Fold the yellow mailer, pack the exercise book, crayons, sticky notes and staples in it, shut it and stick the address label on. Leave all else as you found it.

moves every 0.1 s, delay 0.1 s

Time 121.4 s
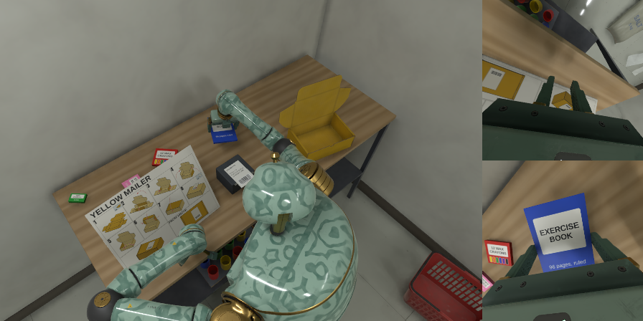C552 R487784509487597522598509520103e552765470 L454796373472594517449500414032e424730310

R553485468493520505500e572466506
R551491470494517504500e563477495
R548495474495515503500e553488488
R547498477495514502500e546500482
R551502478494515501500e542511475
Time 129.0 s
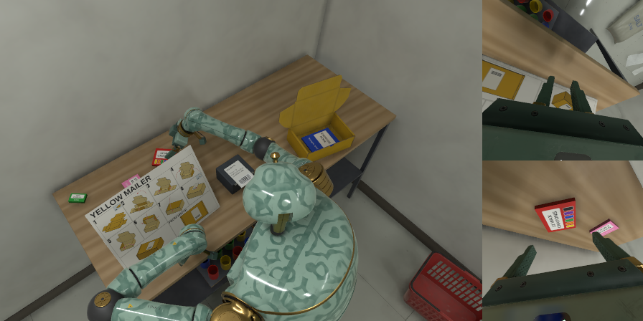C552 R429792487442582502498501400110e529761465 L455796373472594517449500414032e424730310

R498510502499501500500
hold
hold
R496509503
R490518505
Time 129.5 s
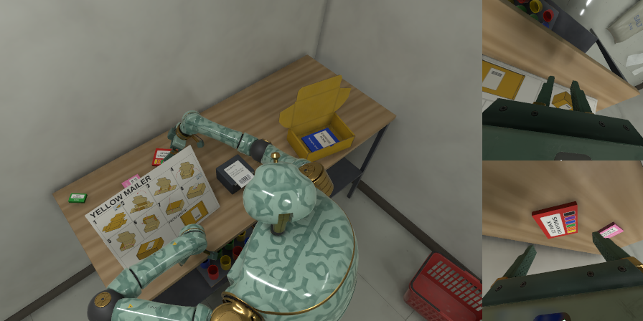C552 R427797488443582502497500400110e526762463 L455796373472594517449500414032e424730310

R488523505
R491523504
R495520502
R498517501501501500500
R499514500
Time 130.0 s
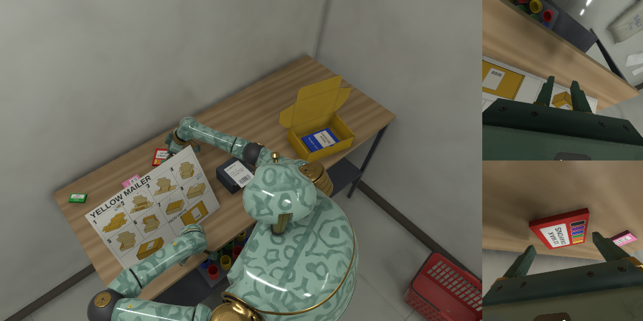C552 R422808490443582501497499400110e519762458 L455796373472594517449500414032e424730310

R499512501
R500507500
hold
hold
R501499500500500500497
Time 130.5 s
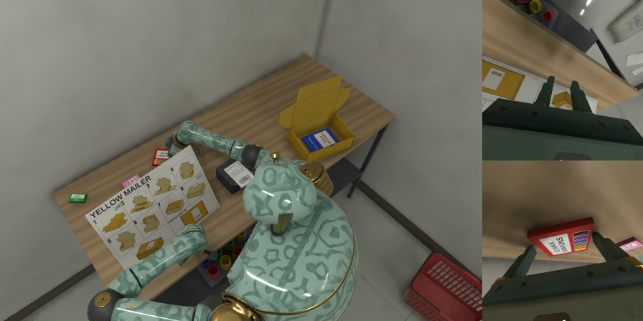C552 R422813490443582502496500400110e518763457 L455796373472594517449500414032e424730310

hold
hold
hold
R500500500500500500497
hold
R500499499500500500497
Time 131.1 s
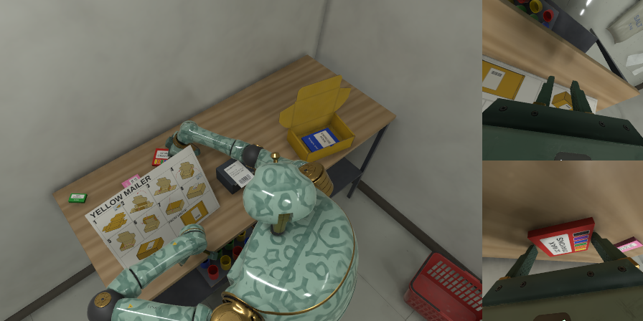C552 R422813490443582502496500400103e518763457 L455796373472594517449500414032e424730310

hold
R500500500500500500497
hold
R500499500500500500497
hold
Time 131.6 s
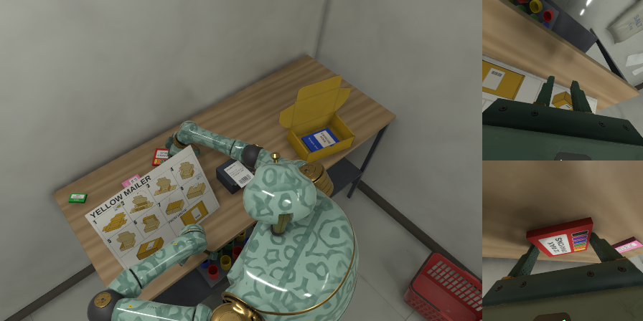C552 R422813490443582502496500400097e518763457 L455796373472594517449500414032e424730310

R501500500500500500497
hold
R501499499500500500497
hold
R500493500
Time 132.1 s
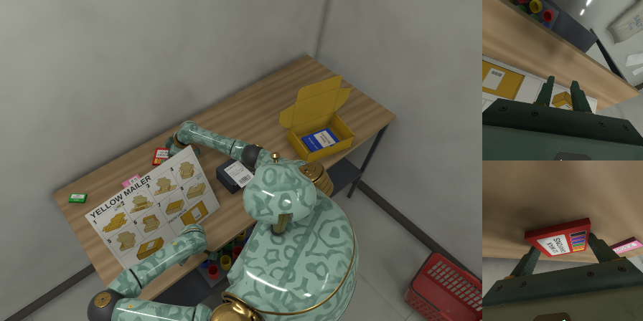C552 R422813490443582502496500400091e518763457 L455796373472594517449500414032e424730310

R501483500
R506468500
R516456499
R530453501
R546460504499501500500
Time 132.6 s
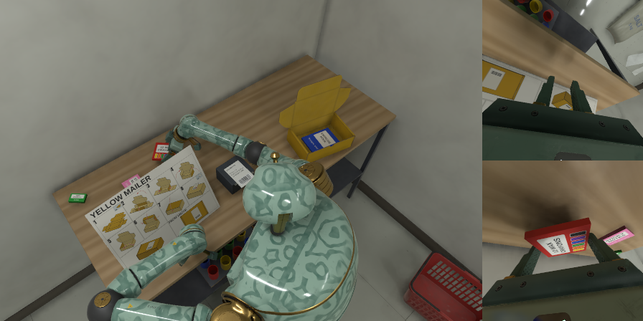C552 R425801490443582503496500400091e523762461 L455796373472594517449500414032e424730310

R557468505499503499500
R561472503499504499500
R562475500499504499500
R564477496499504499500
R565480494499504499500
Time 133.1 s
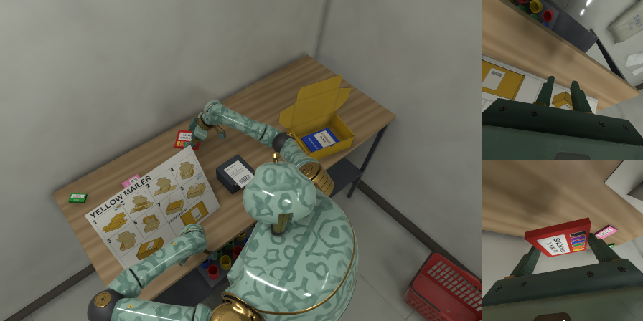C552 R453783492443582506490500401091e551761472 L455796373472594517449500414032e424730310

R565483492499505499500e568474505
R555487492499505499500e559471501
R538492494499503499500e541474499
R525495496499502499500e528477499
R520496497499502499500e526472499
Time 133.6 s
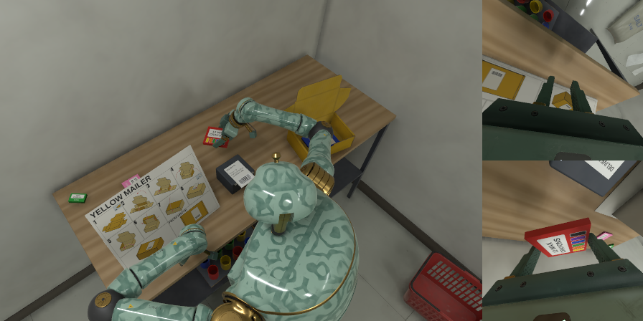C552 R483775489445583510481499402091e582748475 L455796373472594517449500414032e424730310

R521497497499503500500e525465498
R520496496e523470496
R519496495500501500500e518493493
R529496494500503500500e519535482
R544496494500505500500
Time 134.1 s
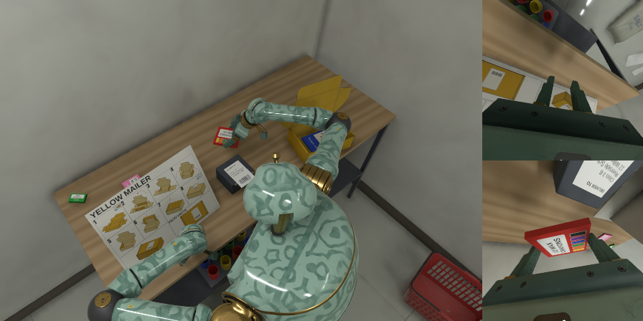C552 R493773488445583511478499403091e594736473 L455796373472594517449500414032e424730310

R557497495500508500500
R563499496500510499500
R566501498500511499500
R567503500500512499500
R567506503500513499500e523525448
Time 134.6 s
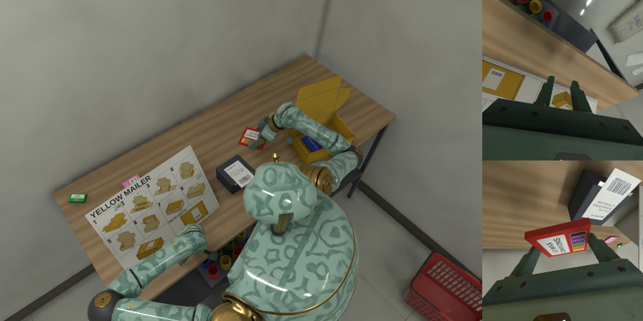C552 R522771486447583520463499407091e610761452 L455796373472594517449500414032e424730310

R566509509499514499500e517522451
R565512515499516500500
R564515520500518500500
R562517525500519500500e498517470
R560518530500519500500e492516483
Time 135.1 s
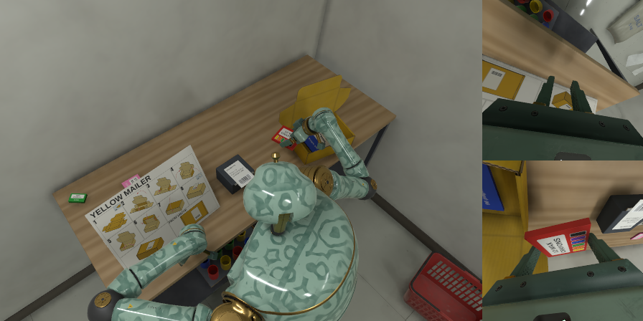C552 R558776492455583533439499421091e619772427 L455796373472594517449500414032e424730310

R557518535501520500500e489515493
R555518539501521499500e488513502
R548516538501519499500e487510509
R538513533501516500500e488507512
R526509523501512500500e491504510
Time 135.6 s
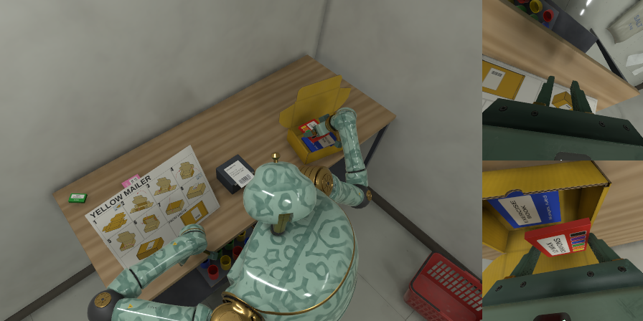C552 R587784510469582548416500446091e614778425 L455796373472594517449500414032e424730310

R512505511
hold
hold
hold
hold
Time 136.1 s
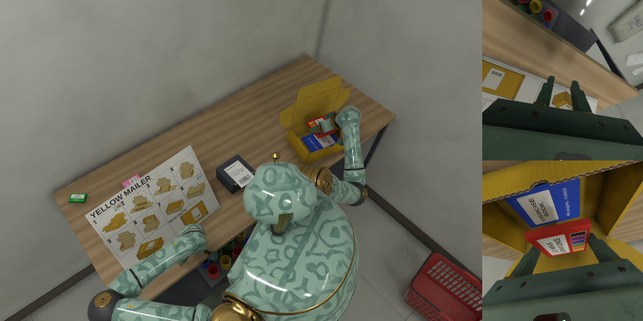C552 R594787517475582551410500455091e612779427 L455796373472594517449500414032e424730310

hold
R499500500
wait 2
R500500500
hold
R500501501
R501509506
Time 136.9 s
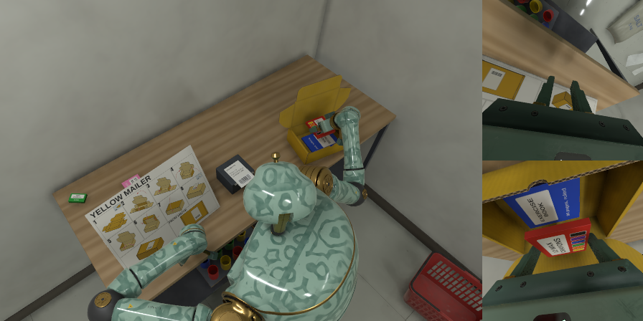C552 R594787517475582551410500455091e611780427 L455796373472594517449500414032e424730310

R502520511
R502530509
R500534503e483516495
R500530500e484515493
R500523499e489510494
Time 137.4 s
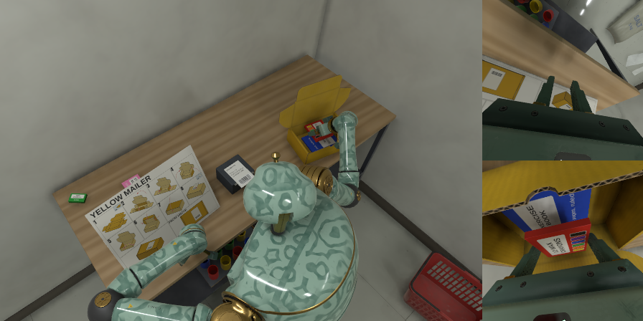C552 R594799520474582551411500455091e606785427 L455796373472594517449500414032e424730310

R500516499e493506496
R500512500
R500507500
R500502499500500500515
hold
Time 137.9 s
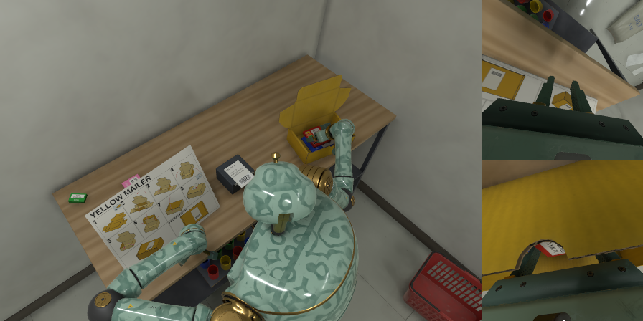C552 R594808520475582551411500455091e602788425 L455796373472594517449500414032e424730310

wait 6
R501499500
hold
R501499500
hold
hold
R500486499
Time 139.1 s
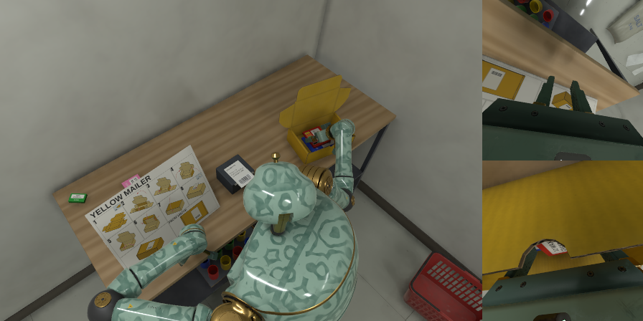C552 R595808520474582551411500455106e602788425 L455796373472594517449500414032e424730310

R501471499
R502455498e518482510
R499448495500499500500e522478511
R485457484500497499500e519483502
R469473473500494499500e513492491
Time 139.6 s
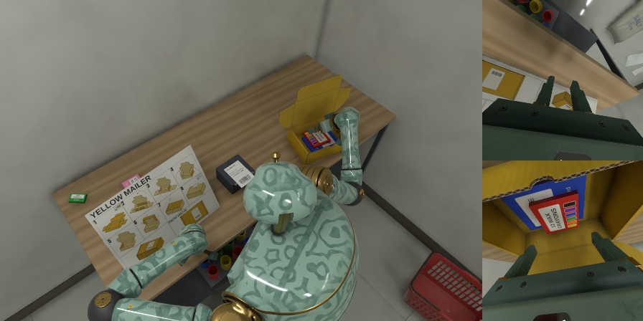C552 R594788518474582551411501455106e609781428 L455796373472594517449500414032e424730310

R454487468500492499500e506499488
R445496467500490499500e501503491
R441499469500489499500e499504495
R442500471500489500500e498502500
R451499475500490500500e499500504
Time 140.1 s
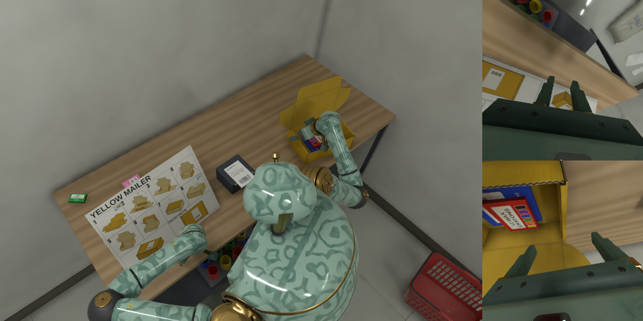C552 R568783502469582548419504441106e612780425 L455796373472594517449500414032e424730310

R459497480500491500500e499498509
R456492486501490500500e498493521
R448487490501489500500e496486535
R441481495501487499500e491478550
R438476501501486499500e484470560
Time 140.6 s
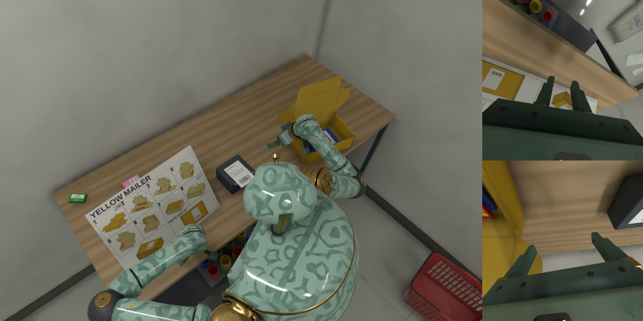C552 R542779494462582543431505428106e611777434 L455796373472594517449500414032e424730310

R439473507501485500500e479464561
R440471512501485501500e475459556
R441470518501485501500e472453551
R445471520501485502500
R458477518501488502500
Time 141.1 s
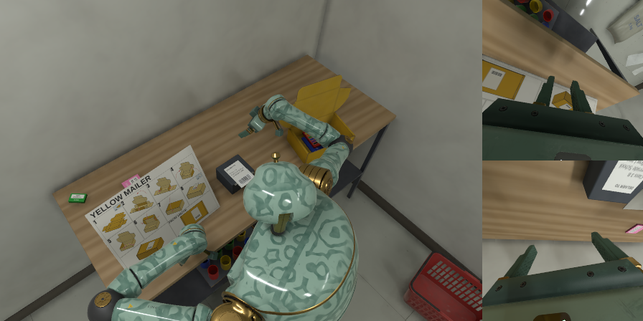C552 R509765500452582532453507412106e599755464 L455796373472594517449500414032e424730310

R471484515501492502500
R477487512501494502500
R480488512501494502500e499438508
R480488515501494503500e494415503
R474488517501494503500e479421501
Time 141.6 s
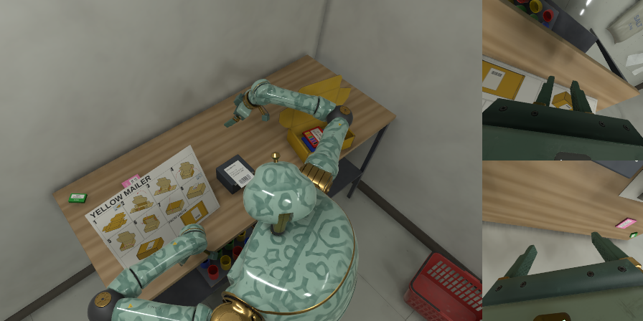C552 R494758507447581525466507406106e593727475 L455796373472594517449500414032e424730310

R464489518501492503500
R454491523500489505500
R449493529500488507500
R450496537499489509500
R457498542498490509500
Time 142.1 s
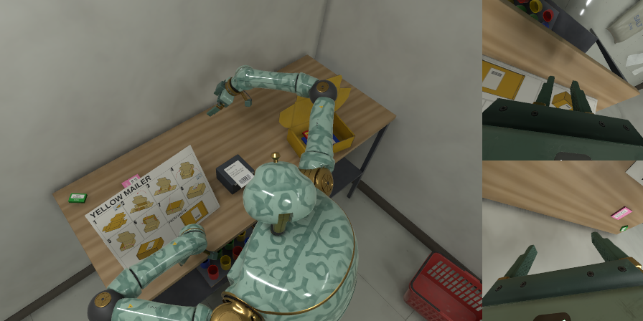C552 R473755518438577514483504402106e574701477 L455796373472594517449500414032e424730310

R469499541498493508500
R481498532499497507500
R493497517
hold
hold
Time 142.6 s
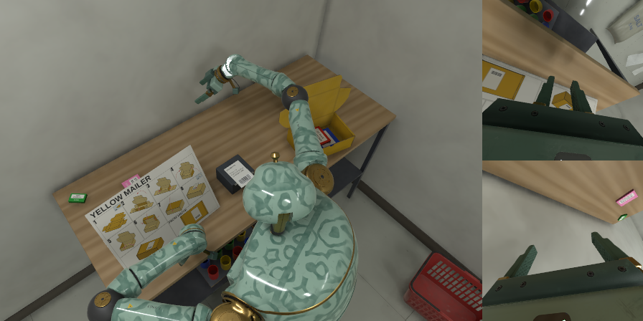C552 R461755533430571505491499400106e551709480 L455796373472594517449500414032e424730310

hold
R500500501
hold
B498498504
B494494514
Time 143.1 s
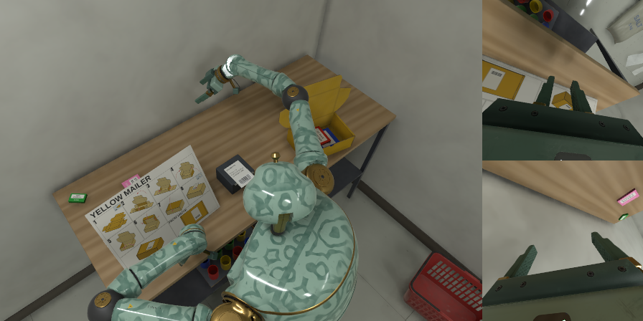C552 R461755533430571506491500400106e551709480 L455796373472594517449500414032e424730310

B490488526
B486483538
B481478548
B478473557
B475469565
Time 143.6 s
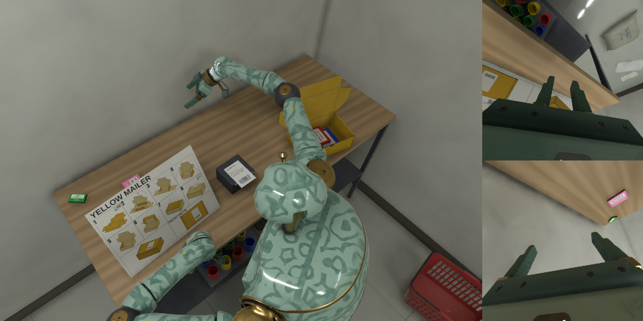C552 R447755524430571497504500400106e545709482 L462796364470594513460500408032e436730300

B473467572
B472465576
B472463578
B471463578
B471464577
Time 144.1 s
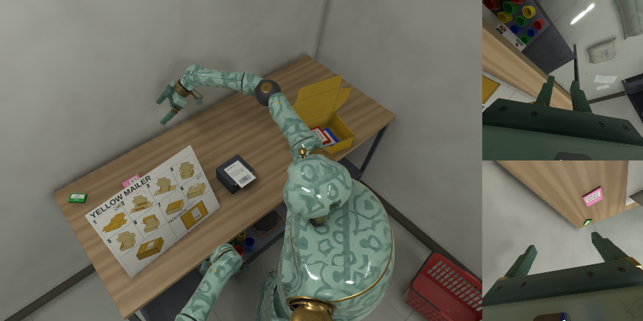C552 R422755499433571478531500405106e528709486 L480796350467594504487500401032e472730281

B472466574
B474468570
B477471563
B480475554
B483479544
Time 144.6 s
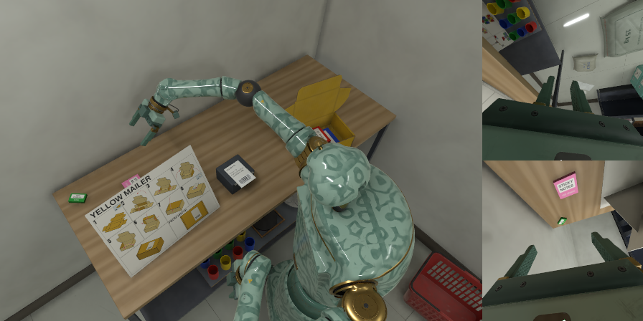C552 R405755471441571461555500416106e511709485 L500796341467594496513500401032e511730273

B486485534
B491490522
B496495510
hold
hold
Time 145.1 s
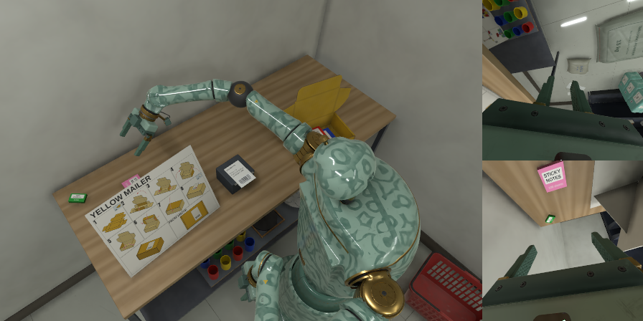C552 R401755460445571456562500421106e504709483 L507796340468594493522500402032e528730273

hold
hold
hold
hold
R500501500 L500501500
R500507500e499509502 L501507500e496500501
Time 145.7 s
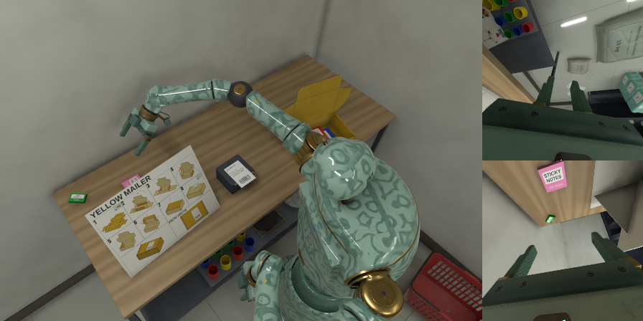C552 R401755460445571456562500421106e504709483 L507796339468594493522500402032e528730273

R500517499e499519504 L501516500e492503502
R499526500500500499500e498524506 L500523500500500499500e490509503
R499525500e498522505 L499524500e490512503
R501520500e499520505 L500521499e490512502
R501518499e500520506 L501519499e490512502
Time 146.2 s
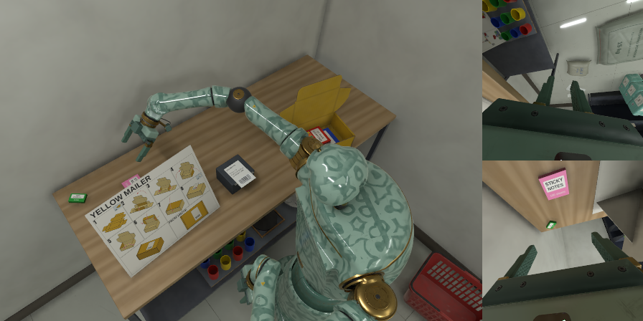C552 R401765460445571456562499421106e503718485 L507805340469595493522500402032e524734274

R501519500e500520506 L501519500e489512503
R501519500e500519506 L500519500e489511504
R501516500e501518506 L501518500e488508505
R502511500e501518506 L502514500e488504505
R502504500500500501500e502511505 Le492497506
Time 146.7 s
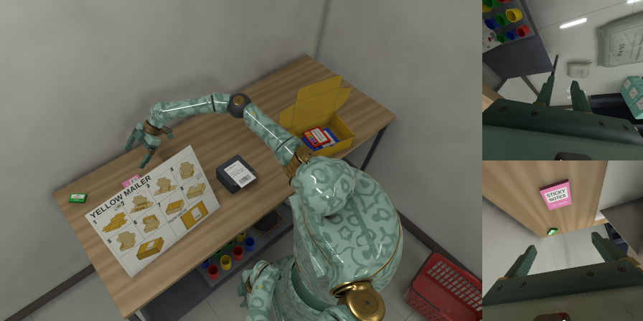C552 R401775460445571456562499421106e503728489 L507816340468595493522500402032e518740275

L501500500
L501498500500500501500
hold
R500501500
hold
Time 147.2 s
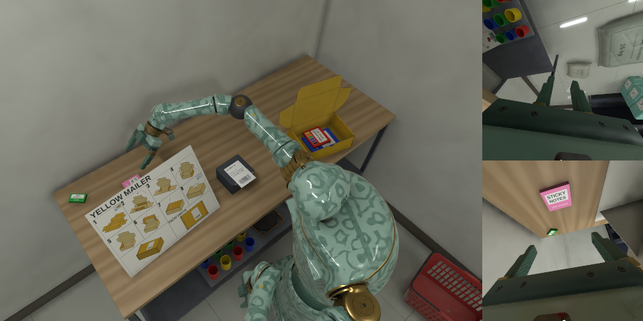C552 R402776460444571456562500421106e504731490 L507817339468594493522500402032e516739276

R500491500498500507500
R498481500496500517500
R498476500495500523500
R498475499494500524500
R498475499494500523500
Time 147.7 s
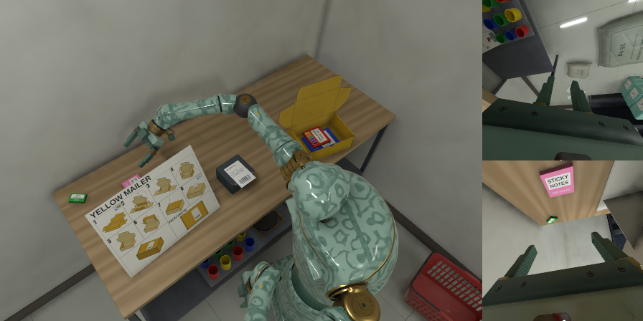C552 R400770460431556453561509421106e510734495 L507817340468594493522500402032e516739276

R498477499495500522500
R499484500497500515500
hold
R500498500499500501500
hold
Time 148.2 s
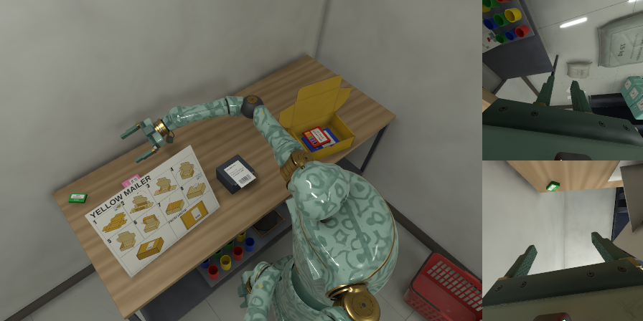C552 R399760460419530450556521420106e515740500 L507817340468594493522500402032e516739276

R501500500
hold
hold
R501499501
R502498502
R503496504501500499500
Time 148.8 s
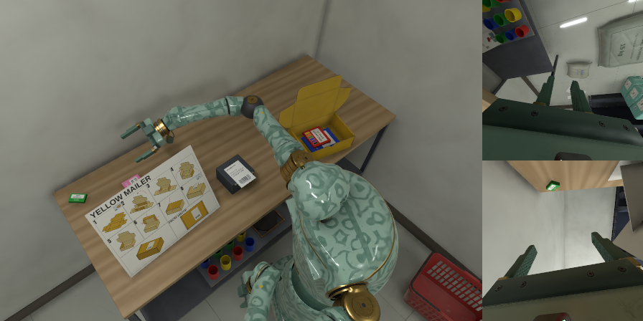C552 R399760460418529450556521420106e515740500 L507817340468594493522500402032e516739276

R504496506
R504495507501500499500
R505495509501501499500e505495502 Le500501500
R506494510502501499500e506494504
R507493512e507495503 Le500501500
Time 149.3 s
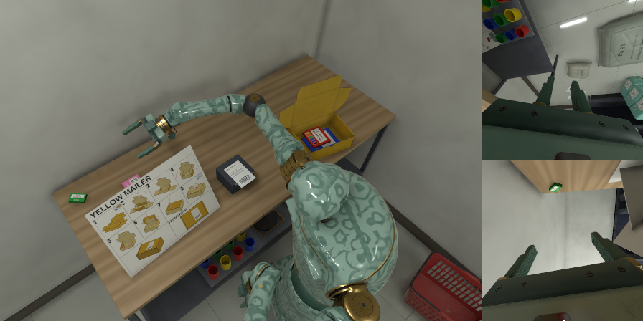C552 R401758464419532451556521420106e517739501 L507817340468594493522500402032e516739276

R508495513501501498500e508497502
R509496515501501497500e509498503
R510496515501501497500e509497504 Le500500499
R511496516501501497500e510497503
R512498516501502497500e510498503
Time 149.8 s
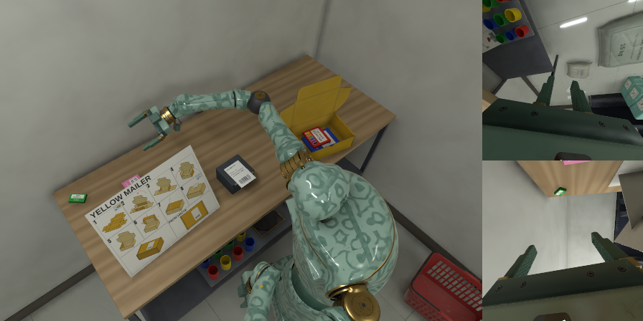C552 R406756472419536453556520420106e522737503 L507817340468594493522500402032e516739276

R512500516500502496500e510500504
R512501515499501496500e509504504
R512502514499501495500e508505503
R513504513499501495500e509504504 Le500501500
R512506511499501495500e508505503 Le499497502
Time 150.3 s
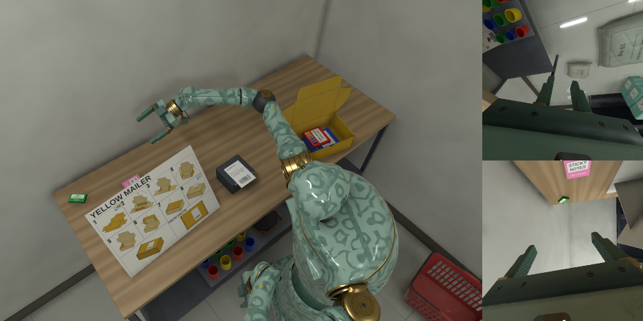C552 R412757480421542455555515418106e527738505 L507817340468594493522500402032e516739276

R511507508499501495500e506507502
R511508506499501494500e505507502 Le500498501
R511509503498500494500e502507501
R509509500498499494500e501508501 Le500500500
R508509498499499494500e500507500 Le499500500
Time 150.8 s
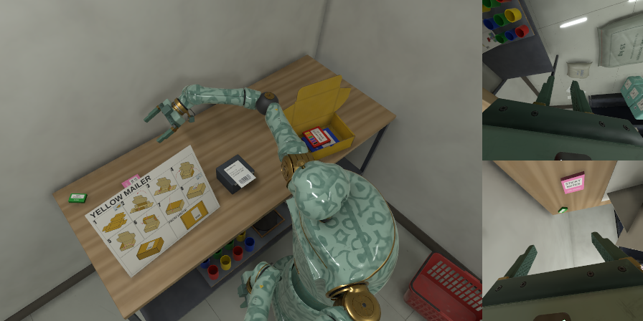C552 R417761483425549454555507417106e530742507 L507817340468594493522500402032e516739277

R507509495499498494500
R505508493499498494500
R505507493500498494500
R504506491500498495500e494506499
R503504490501498495500e494502498
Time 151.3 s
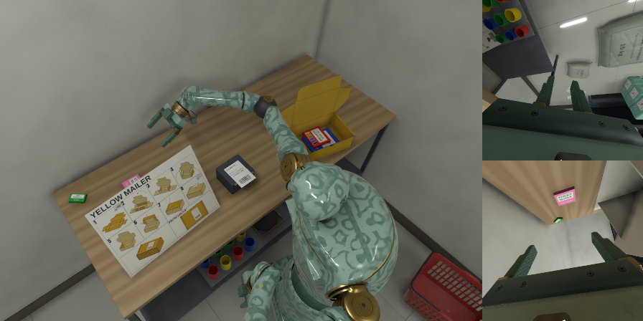C552 R420766480433556452558500419106e529747507 L507817340468594493522500402032e516738277

R502502489501497495500e493501498
R502503489502497495500e492501498
R501501490502498496500e494501498
R501499491502498496500e494500498
R502498492503498497500e494498498
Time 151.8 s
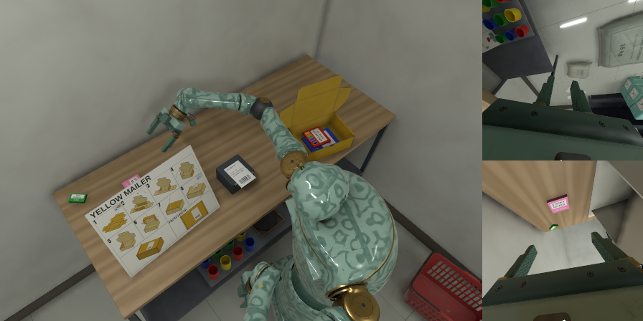C552 R421768474440563451562497421106e526748505 L507818339468594493522500402032e516739277

R501497493503498497500e494499497
R500497493503499497500e494497498
R500497494503499498500
R501497496503499499500
R501497497502499498500
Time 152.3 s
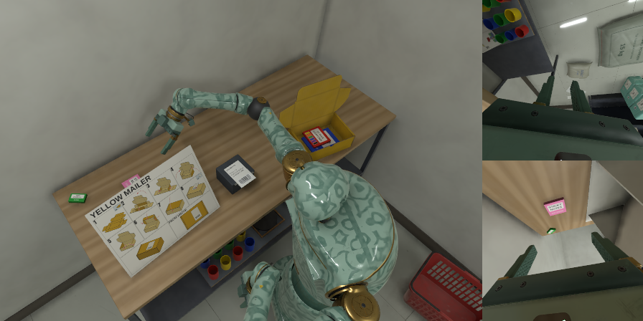C552 R421766471444568453564499423106e522746504 L507817339468594493522500402032e516739277

R501497498502500499500
R501497498502500499500e499496500
Re499495500
R501498499
hold
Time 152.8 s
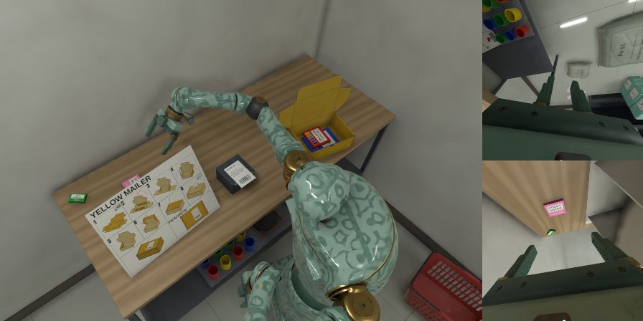C552 R421765470446571455564500423106e521745503 L507817340468594493522500402032e516739277

hold
R499501499
R491512495497499502500
R482525490494498503500
R474535485495499503500
R468540482497500502500
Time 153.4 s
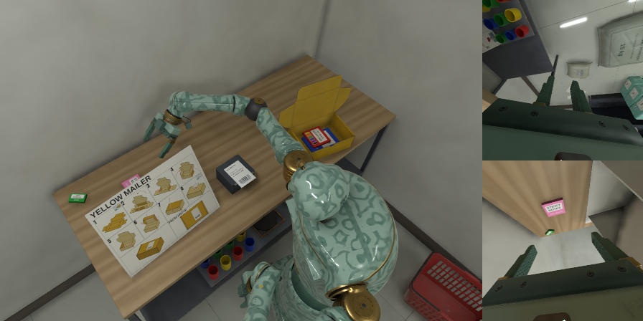C552 R417771467445567451565498424106e519747502 L507817340468594493522500402032e516739277

R465541480500500501500
R466540481503501499500
R471533483505502498500
R478525486506502498500
R489513492505501498500
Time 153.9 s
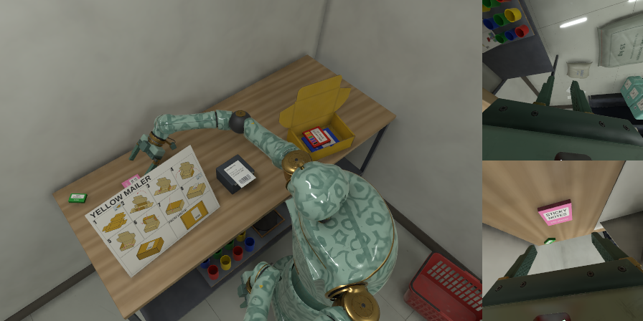C552 R401792458445568451565498424106e503754491 L507817340468594493522500402032e516739277

R497503498502501499500
hold
hold
R496512496
R492525493
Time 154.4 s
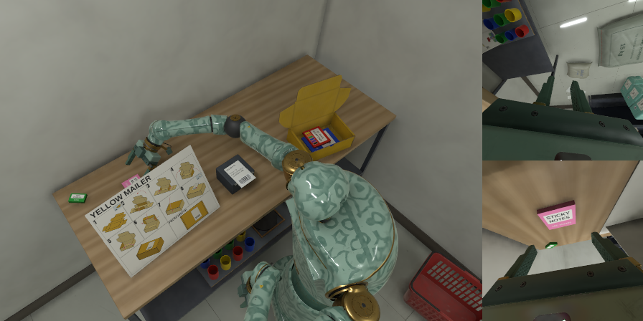C552 R398795456446571455564500423106e500755487 L507817340468594493522500402032e516739277

R492529493
R495525496
R498520498e496506494
R499516499
R500508499
